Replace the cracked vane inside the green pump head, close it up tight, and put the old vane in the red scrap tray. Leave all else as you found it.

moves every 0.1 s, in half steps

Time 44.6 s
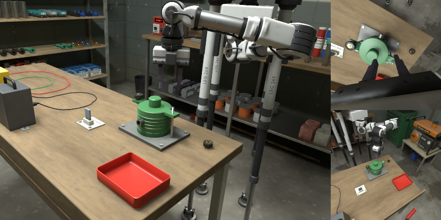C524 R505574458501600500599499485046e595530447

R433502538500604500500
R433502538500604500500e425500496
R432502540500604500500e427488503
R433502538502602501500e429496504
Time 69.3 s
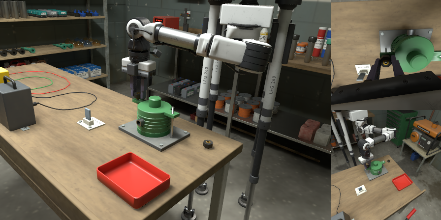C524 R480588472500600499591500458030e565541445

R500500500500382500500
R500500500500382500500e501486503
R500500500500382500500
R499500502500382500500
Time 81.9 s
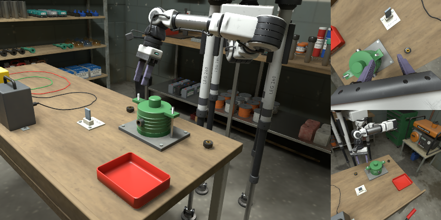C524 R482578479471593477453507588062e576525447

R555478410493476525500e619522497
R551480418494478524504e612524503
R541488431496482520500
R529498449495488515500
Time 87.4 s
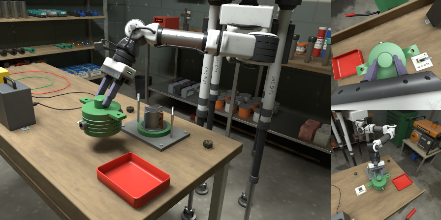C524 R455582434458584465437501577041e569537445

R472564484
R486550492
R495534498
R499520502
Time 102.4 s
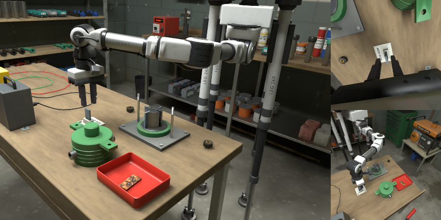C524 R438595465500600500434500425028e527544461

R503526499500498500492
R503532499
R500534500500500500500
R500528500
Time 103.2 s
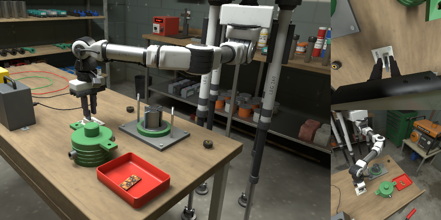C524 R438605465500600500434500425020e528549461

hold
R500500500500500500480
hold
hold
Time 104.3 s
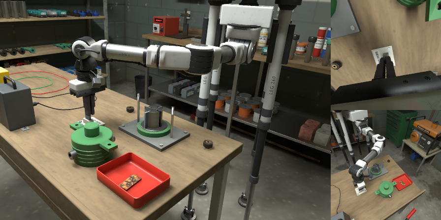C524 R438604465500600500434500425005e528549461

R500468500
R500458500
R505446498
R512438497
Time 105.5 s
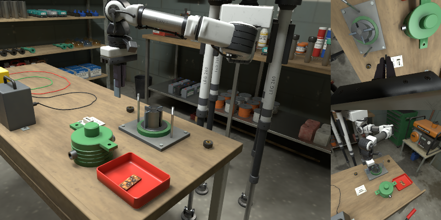C524 R469575458500600499434499425005e554530450

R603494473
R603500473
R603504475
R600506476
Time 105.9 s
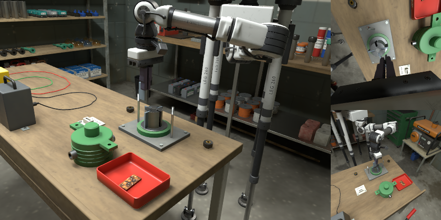C524 R490575453500600500434500425005e576530446

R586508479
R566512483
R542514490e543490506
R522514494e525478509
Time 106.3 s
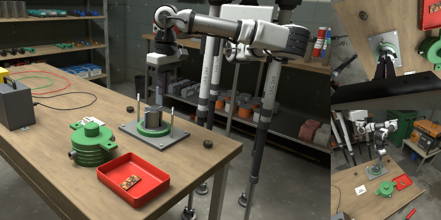C524 R503577450501600500434500425005e591531446

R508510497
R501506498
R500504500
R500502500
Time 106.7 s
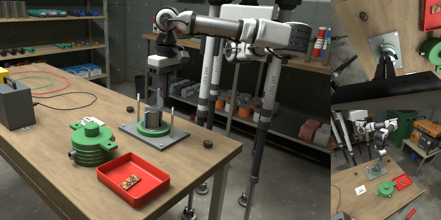C524 R503579450501600500434500425005e592529447

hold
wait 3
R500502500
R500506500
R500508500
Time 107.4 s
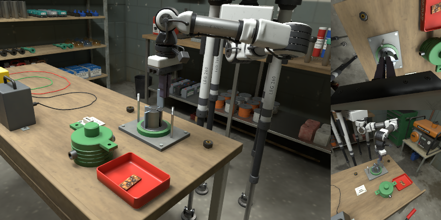C524 R503579450501600500434500425005e592529447

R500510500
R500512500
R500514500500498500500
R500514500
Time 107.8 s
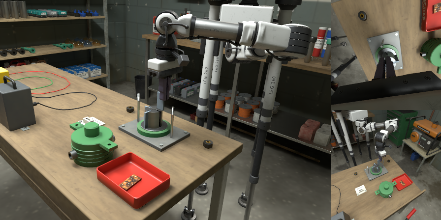C524 R503581450501600500434500425005e592530447

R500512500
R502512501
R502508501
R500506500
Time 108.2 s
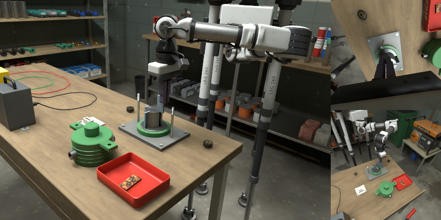C524 R503584450501600500435500424005e593531446

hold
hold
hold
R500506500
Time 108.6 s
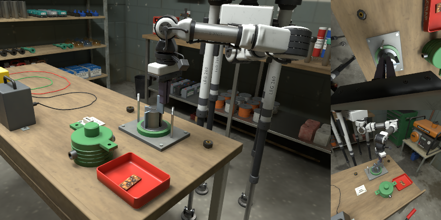C524 R503584450501600500435500424005e592531446

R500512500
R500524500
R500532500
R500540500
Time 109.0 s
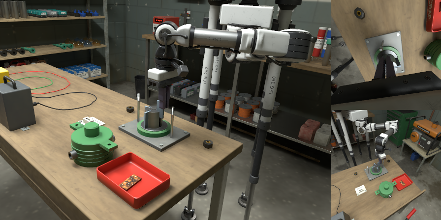C524 R503590450501600500435500424005e592533446

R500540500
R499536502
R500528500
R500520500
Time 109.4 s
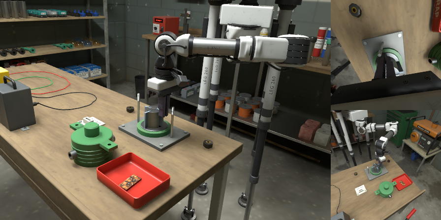C524 R503597450501600500435500424005e592536445

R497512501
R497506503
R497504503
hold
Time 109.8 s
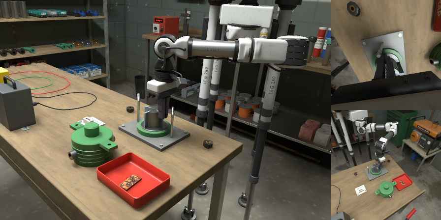C524 R503598450501600500435500424005e592537445

R497502501500500500515
hold
hold
hold
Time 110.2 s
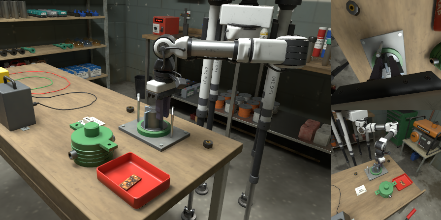C524 R503598451501600500435500424020e592537445

hold
hold
R500492500
R500482500
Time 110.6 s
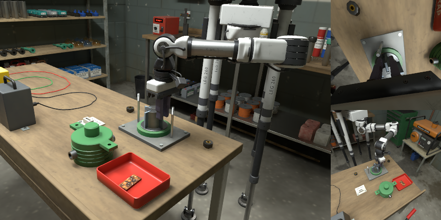C524 R503597451501600500435500424020e592537445

R500466500
R500454500499504502504e503486503
R495438496496516505500e505482504
R487430490492530508511
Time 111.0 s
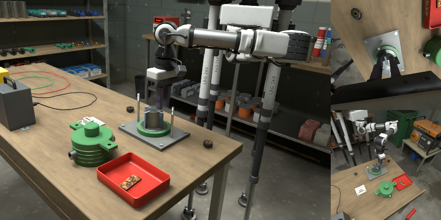C524 R502586450498600498429497429021e592534446

R469434480489548510500
R452448470484564512510
R429466458477576514500
R413482449472580514508
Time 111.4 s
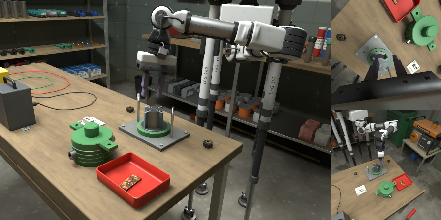C524 R491577443487598488406484470045e588531446

R405494443469582511500
R402500440466582509508
R400502439462580507500
R402506440459578504508
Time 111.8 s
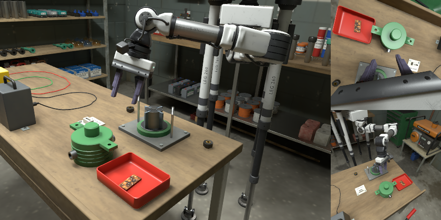C524 R471576430472593476407480531061e578534445

R406510441457576503500
R410516446456570500503
R428522455463556499500
R446524468472540499500
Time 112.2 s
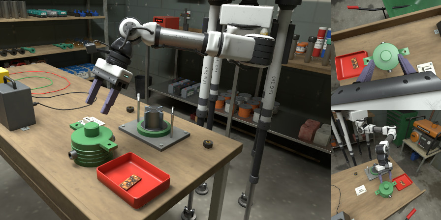C524 R454579420460586468431495572065e567537445

R469524482482522501500
R484522491491510500500
R495518498
R498512499
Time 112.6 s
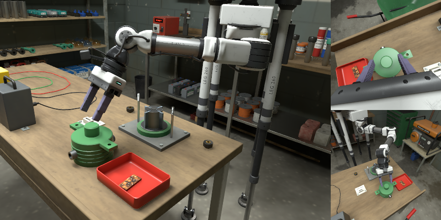C524 R451583418458584466436500577065e565540445

R500506500499500502500
hold
hold
hold
R502506501
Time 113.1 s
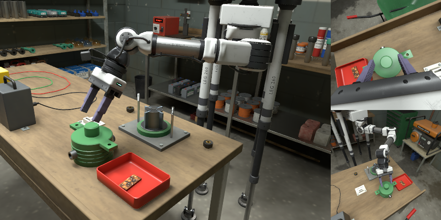C524 R451584418457584465436500577065e566540445

R503512499
R503520499
R504526500
R504532500
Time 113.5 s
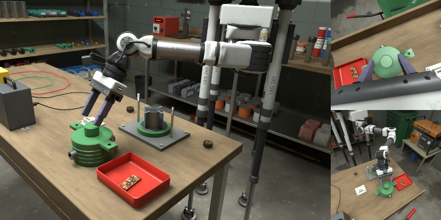C524 R452588418458584465436500577065e566542445

R503534499
R503528499
R502522501
R500514500
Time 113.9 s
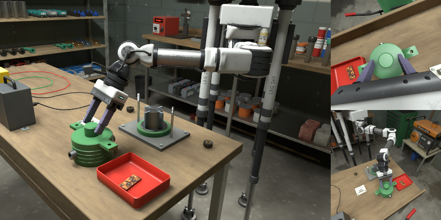C524 R453593418458584465437500577065e567545444

R498510499
hold
hold
R500498500500500500461
hold
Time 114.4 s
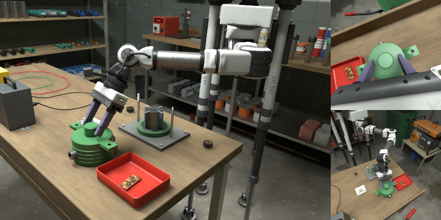C524 R452595418458584465437500577065e567546444

R500500500
hold
hold
hold
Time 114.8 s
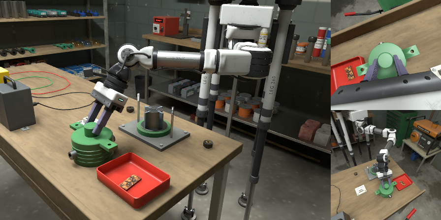C524 R452595418458584465437500577041e567545444

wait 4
R500494500
R502484501
R507466505
R512446512
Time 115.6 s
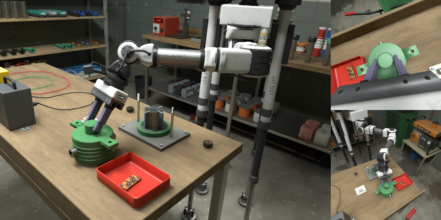C524 R453592418458584466437500577041e567544444

R526432525
R539420535
R553418547
R560420557
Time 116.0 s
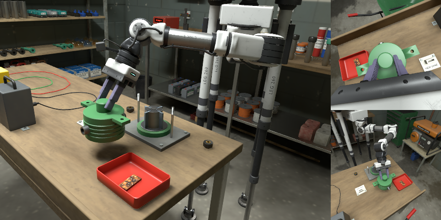C524 R462577426458584466436500577041e574536445

R569434563
R573444567
R578456571497500501500
R579464574
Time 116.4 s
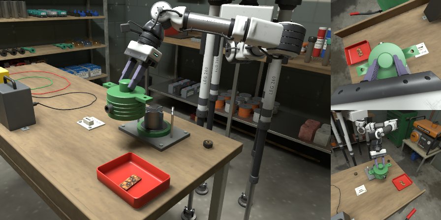C524 R476567440458584465436500577041e587529446

R581472575
R580476572
R572482564e553496512
R557492553e542502509
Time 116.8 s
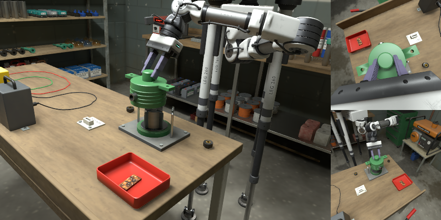C524 R491563455458584465436500577041e600526449

R539506537e530504507
R522516520
R509520508
R503516503
